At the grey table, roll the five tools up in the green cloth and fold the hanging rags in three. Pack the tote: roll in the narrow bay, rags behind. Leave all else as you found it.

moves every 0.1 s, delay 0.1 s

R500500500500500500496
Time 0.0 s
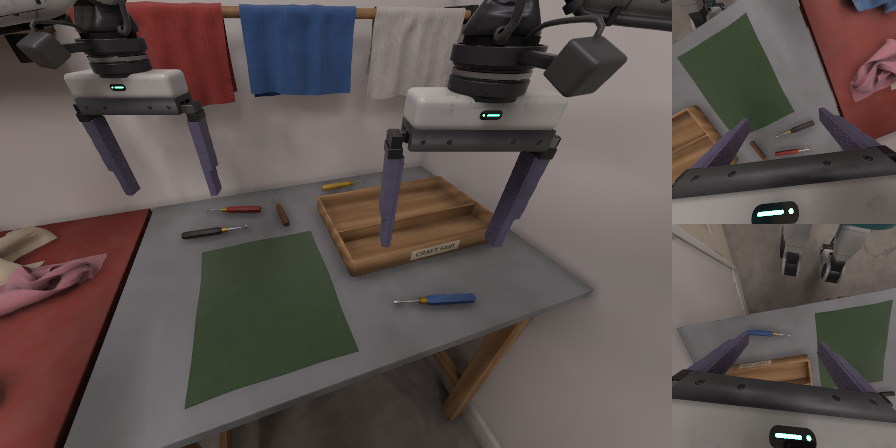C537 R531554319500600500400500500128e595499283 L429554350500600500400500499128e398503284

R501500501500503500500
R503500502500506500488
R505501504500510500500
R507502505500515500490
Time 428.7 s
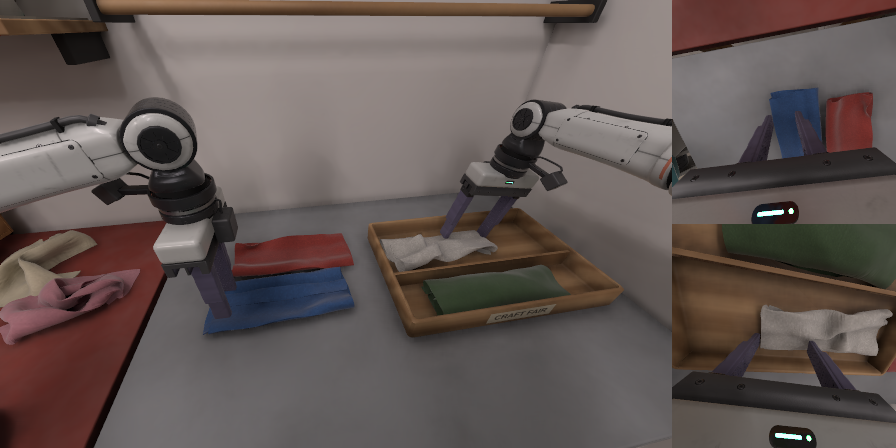C537 R571597374484598508403486482089e594527294 L453587320500600500484500599041e388531285

R495498499
R497497499
R499496500
R498495500
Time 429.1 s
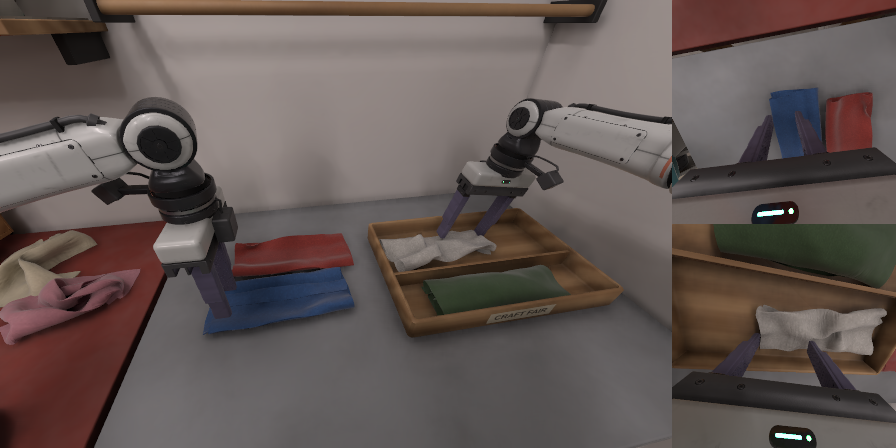C537 R569596373484598508403486482089e594527294 L453587320500600500484500599041e388531285

R497495500
R496495499
hold
hold
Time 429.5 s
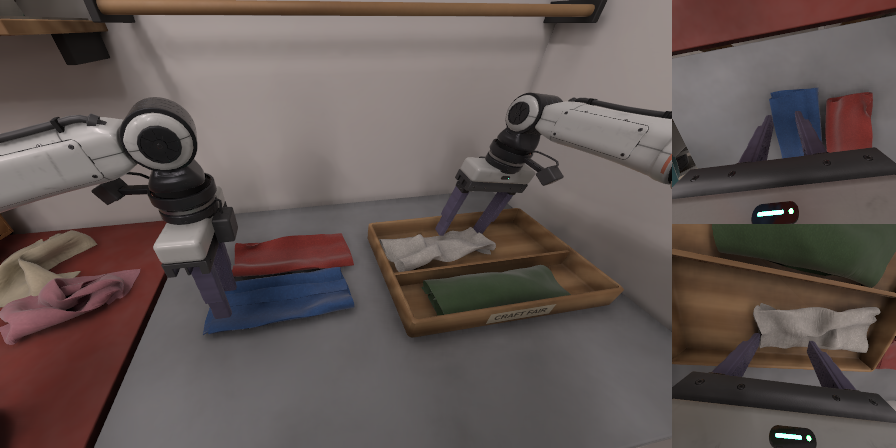C537 R568593373484598508403486482089e594525294 L453587320500600500484500599041e388531285

hold
R500500500
hold
R498498500
R496497499499500499500
R494497499
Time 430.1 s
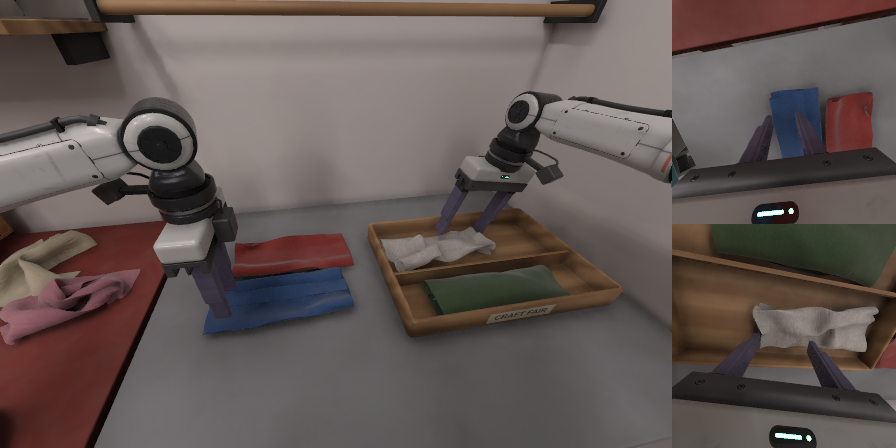C537 R567593373484598508403486482089e594525294 L453587320500600500484500599041e387531285

R493498499
R493500499
R493501499
R493502499
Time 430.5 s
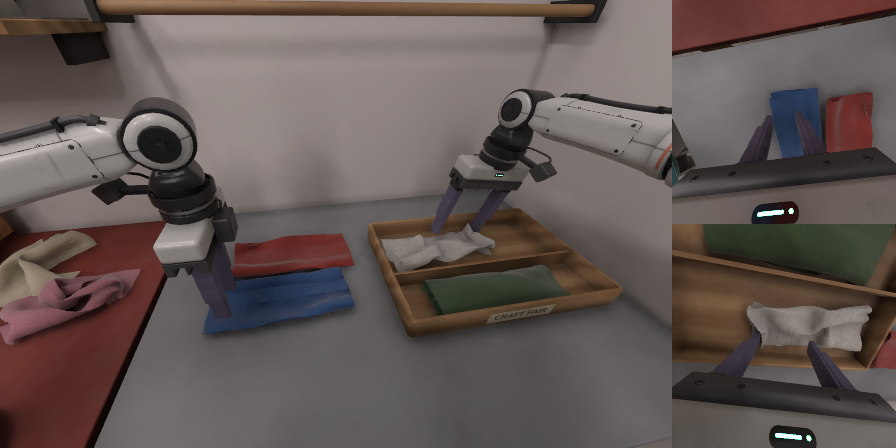C537 R564593372485599507402487482089e592525295 L453587320500600500484500599041e388531285

R494502499
R496501499
hold
R500500500
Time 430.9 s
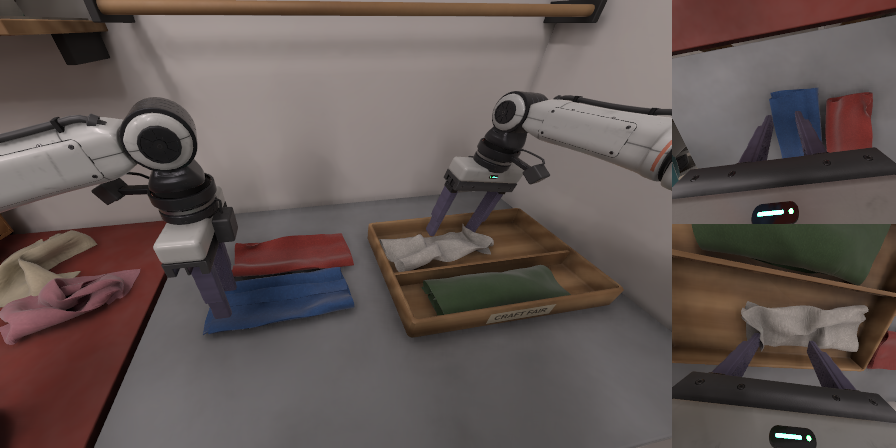C537 R562593372485599507402487482089e592525295 L453587320500600500484500599041e388531285

hold
R501501500500500500493
R505501501
R509501503501501501500
R510501503501501501493
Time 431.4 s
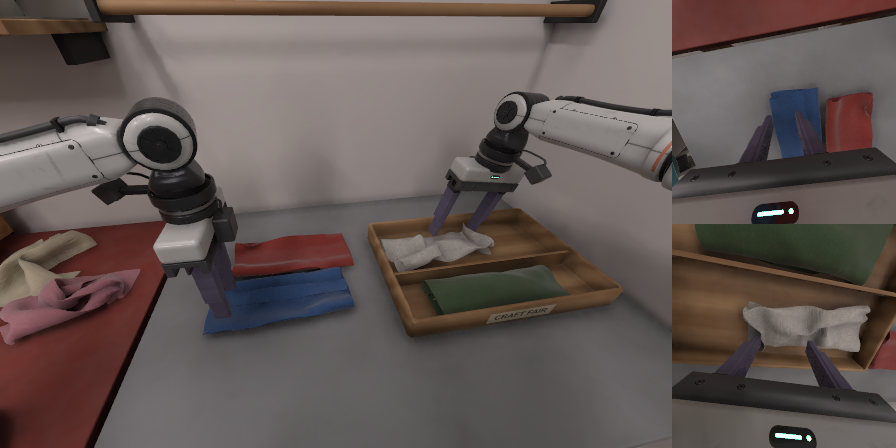C537 R564593373485599508402486483082e592525295 L453587320500600500484500599041e388531285

R510502502
R510502502500500500493
R509502502
R508503501500500500493
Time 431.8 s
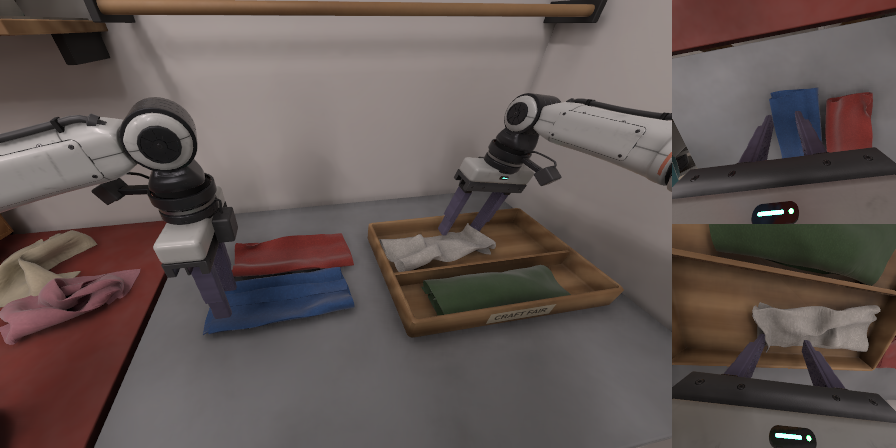C537 R568594374484598508402486483069e594526294 L453587320500600500484500599041e388531285

R506503501
R505502501500500500493
R504501501
R504501501500500500493
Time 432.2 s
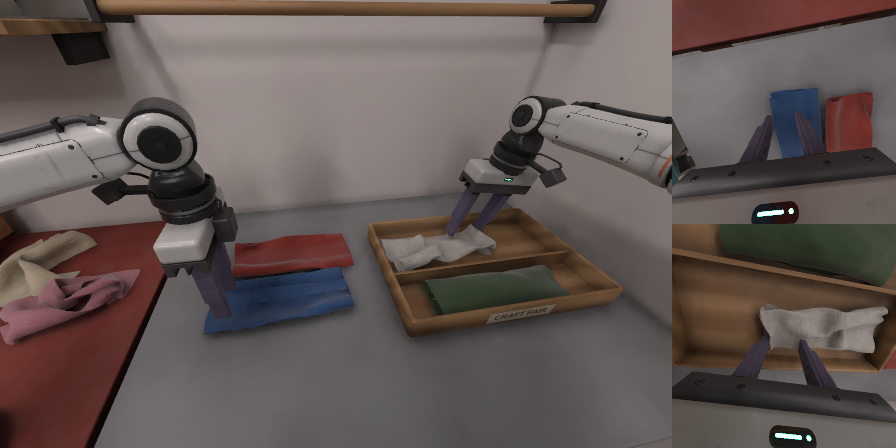C537 R571595374484598508402486483055e594527294 L453587320500600500484500599041e388531285

R504501501
R502501501500500500493
hold
R500500500500500500493
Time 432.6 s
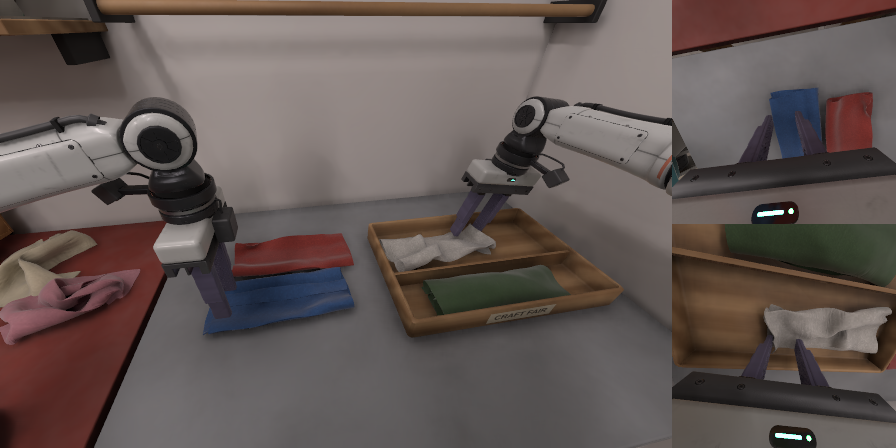C537 R572595374484598508403486483041e594528294 L453587320500600500484500599041e387531285

hold
R500500500500500500493
hold
R500500500500500500493
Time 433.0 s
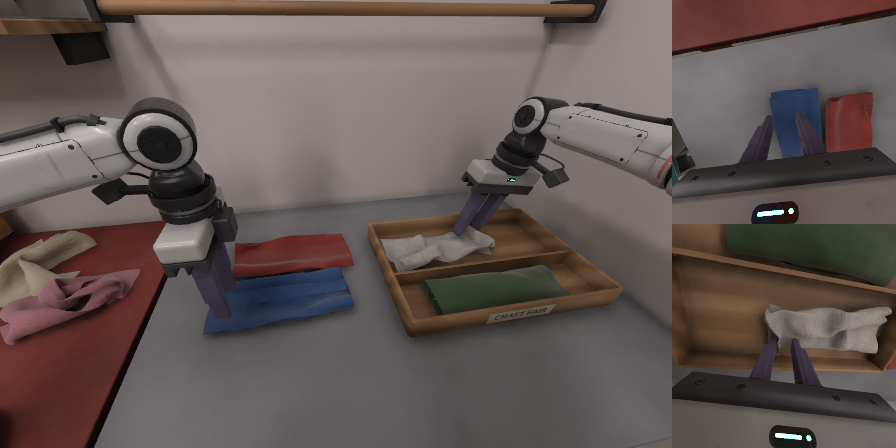C537 R572595374484598508403486483027e594528294 L453587320500600500484500599041e388531285

hold
R500500500500500500493
hold
R500500500500500500495
